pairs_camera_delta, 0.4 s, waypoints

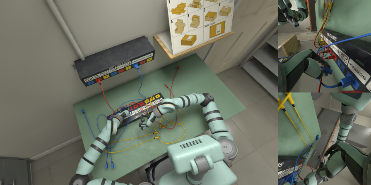R 2 176 855, -82 6 57, -25 86 -45, 13, tips 14 21 91, 14 58 92, 5 36 62. L -107 120 960, -24 -26 93, -90 41 -12, 1, tips 2 -31 103, 18 -40 105, 9 -50 108. Base. Camera 1806, -3 -47 -88

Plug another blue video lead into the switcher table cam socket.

R: position x=+0 y=+0 z=+0 rotation rx=+0.0 ry=+0.0 rz=+0.0 grip=+1 thumb thumb_x=+0 thumb_y=+0 thumb_z=+0 index index_x=+0 index_y=+0 index_z=+0 middle middle_x=+0 middle_y=+0 middle_z=-1 | L: position x=+0 y=+0 z=+0 grip=-1 thumb thumb_x=+14 thumb_y=-25 thumb_z=-10 index index_x=-2 index_y=+14 index_z=-7 middle middle_x=-5 middle_y=+14 middle_z=-6 | base forward=+0 left=+0 turn_left=+0.0
